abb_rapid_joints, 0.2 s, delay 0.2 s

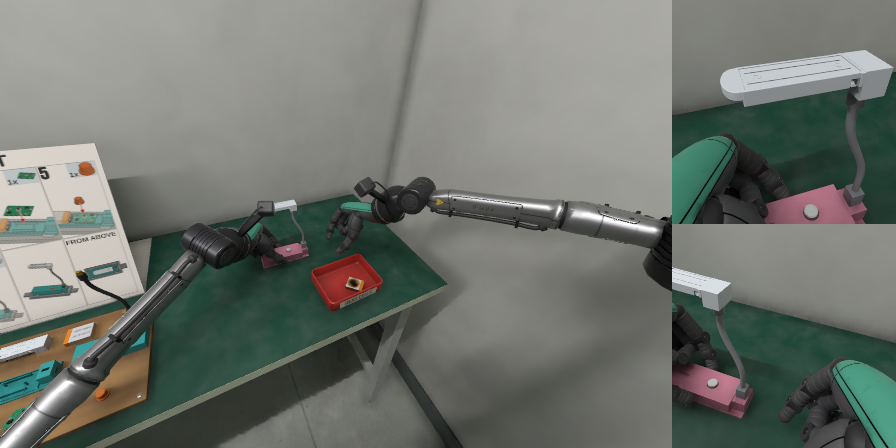R joints 101 62 -103 100 -90 32 -141, 584 -170 61, -6 47 -88, 99 13 0, 25, tips 15 20 124, 16 74 126, 6 44 74, -10 41 66, -21 39 59. L joints 51 16 -46 89 27 -59 67, 622 -44 22, 8 -58 -81, -99 -13 -1, 22, tips 15 -20 125, 15 -71 126, 6 -44 74, -10 -40 66, -22 -39 59. Torso joints 204. Base. Camera 165 -27 446, 76 -26 -60, -29 -96 5
T_ROB_R: MoveAbsJ [101.2,61.6,-103.3,99.8,-89.5,32.4,-141.0], vmax, fine, tool0;
T_ROB_R: g_MoveTo 24.5;
T_ROB_R: Set_thumb [14.9,19.6,124.2];
T_ROB_R: Set_index [15.5,74.4,125.6];
T_ROB_R: Set_middle [6.1,43.8,74.2];
T_ROB_R: Set_ring [-9.7,40.6,65.5];
T_ROB_R: Set_little [-21.3,39.1,59.1];
T_ROB_L: MoveAbsJ [51.3,16.5,-46.1,89.0,26.6,-59.0,67.4], vmax, fine, tool0;
T_ROB_L: g_MoveTo 22.2;
T_ROB_L: Set_thumb [14.9,-20.1,124.5];
T_ROB_L: Set_index [15.2,-70.9,126.1];
T_ROB_L: Set_middle [6.3,-43.6,74.0];
T_ROB_L: Set_ring [-9.6,-40.2,65.7];
T_ROB_L: Set_little [-21.6,-38.7,59.0];
Set_torso [204.0];
Set_base [0.0,0.0,0.0];

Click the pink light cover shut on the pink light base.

T_ROB_R: Set_thumb [15.0,19.4,124.2];
T_ROB_R: Set_index [15.4,74.4,125.6];
T_ROB_R: Set_middle [5.7,43.9,73.6];
T_ROB_R: Set_ring [-9.7,40.6,65.6];
T_ROB_R: Set_little [-21.2,39.2,59.1];
T_ROB_L: g_MoveTo 4.3;
T_ROB_L: Set_thumb [19.0,-57.1,110.7];
T_ROB_L: Set_index [21.2,-33.4,109.8];
T_ROB_L: Set_middle [6.3,-43.6,71.0];
T_ROB_L: Set_ring [-9.7,-40.2,62.7];
T_ROB_L: Set_little [-20.6,-39.7,57.0];
